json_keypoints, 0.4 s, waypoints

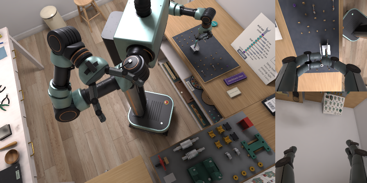R 102 -431 1647, 79 -46 -39, 52 85 5, 126, tips 0 -75 146, 12 74 147, -12 74 147. L 347 370 1019, 3 8 -100, -87 -50 -7, 0, tips 0 9 129, 12 -8 130, -12 -8 130. Base. Camera 262 -595 2130, -22 37 -90, 96 26 -12
{"right": {"points": [6.9, -375.2, 1694.2, 64.1, -492.9, 1643.2, 140.4, -368.6, 1651.0], "thumb": [0.0, -74.9, 145.6], "index": [11.5, 73.6, 146.7], "middle": [-11.5, 73.6, 146.7]}, "left": {"points": [343.0, 360.0, 1138.8, 338.3, 364.9, 1018.5, 355.6, 374.8, 1019.9], "thumb": [0.0, 8.7, 128.8], "index": [11.5, -8.1, 130.0], "middle": [-11.5, -7.6, 130.2]}, "base": [0.0, 0.0, 0.000]}

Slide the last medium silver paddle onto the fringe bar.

{"right": {"points": [5.8, -374.1, 1694.6, 63.0, -491.8, 1643.6, 139.3, -367.4, 1651.4]}, "left": {"points": [316.1, 372.9, 1138.9, 310.8, 377.3, 1018.7, 328.1, 387.3, 1019.9], "thumb": [0.0, 6.4, 127.6], "index": [11.5, -6.9, 129.1], "middle": [-11.5, -5.5, 129.4]}, "base": [-0.1, -0.1, 0.000]}
